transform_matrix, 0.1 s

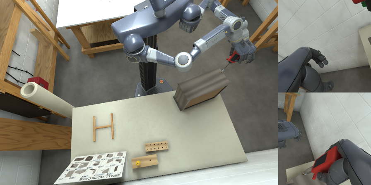R 427 311 1253, -2 5 -100, 93 38 0, 35, tips 13 22 124, 16 72 125, 2 73 125, -14 65 122, -28 87 110. L 448 460 1119, 29 0 -96, -96 0 -29, 44, tips 15 -17 124, 23 -76 125, 6 -76 125, -10 -41 66, -21 -39 60. Base. Camera 625 -444 2031, -38 15 -91, 52 85 -8
right matrix: -0.375 0.927 -0.019 0.427 0.926 0.375 0.048 0.311 0.052 0.001 -0.999 1.253; gripper: 0.035; thumb: 0.013 0.022 0.124; index: 0.016 0.072 0.125; middle: 0.002 0.073 0.125; ring: -0.014 0.065 0.122; little: -0.028 0.087 0.110
left matrix: 0.000 -0.959 0.285 0.448 -1.000 0.000 -0.002 0.460 0.002 -0.285 -0.959 1.119; gripper: 0.044; thumb: 0.015 -0.017 0.124; index: 0.023 -0.076 0.125; middle: 0.006 -0.076 0.125; ring: -0.010 -0.041 0.066; little: -0.021 -0.039 0.060
base: 0.000 0.000 0.000

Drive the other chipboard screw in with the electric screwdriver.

right matrix: -0.375 0.927 -0.018 0.427 0.926 0.375 0.048 0.316 0.051 0.001 -0.999 1.247; gripper: 0.020; thumb: 0.018 0.070 0.101; index: 0.020 0.039 0.112; middle: 0.004 0.053 0.118; ring: -0.012 0.066 0.122; little: -0.027 0.087 0.110
left matrix: 0.000 -0.958 0.285 0.448 -1.000 -0.001 -0.002 0.460 0.002 -0.285 -0.958 1.120; gripper: 0.043; middle: 0.006 -0.076 0.126; ring: -0.010 -0.040 0.066
